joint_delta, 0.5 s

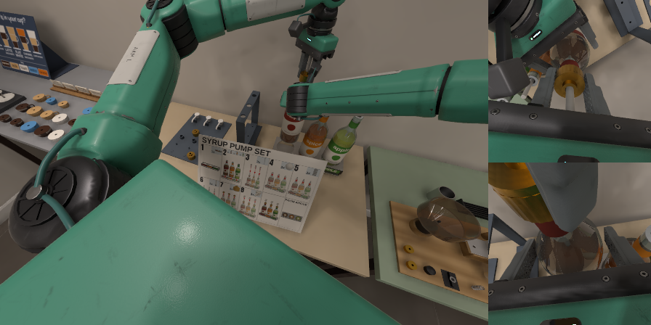R joints 109 -9 -121 84 -129 54 -77, 683 197 291, 77 22 -60, 28 -96 0, 90. L joints 103 33 -90 80 99 -99 -163, 677 198 394, 0 -1 -100, 51 86 -1, 37. Torso joints 632. Base. Head 35 54. Camera 118 44 692, 47 33 -82, 57 -82 0

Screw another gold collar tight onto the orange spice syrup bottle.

R522519510615468561573500 L504500502501501497501489 B500500500
